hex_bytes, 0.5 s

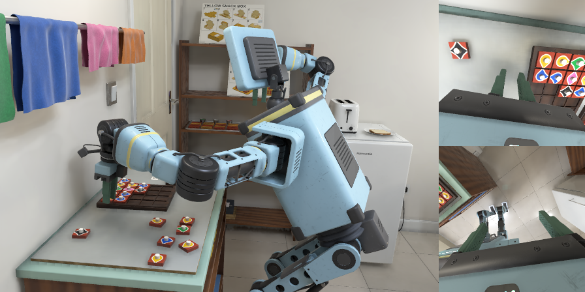R 194 259 1730, 0 100 0, 43 0 90, 110. L -318 461 1047, -12 99 3, 21 -1 98, 25. Base. Camera 1392, 1 27 96, 100 -3 0

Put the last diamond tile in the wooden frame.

8008008008008008000008DC25283980C7A27EEC4A800800800
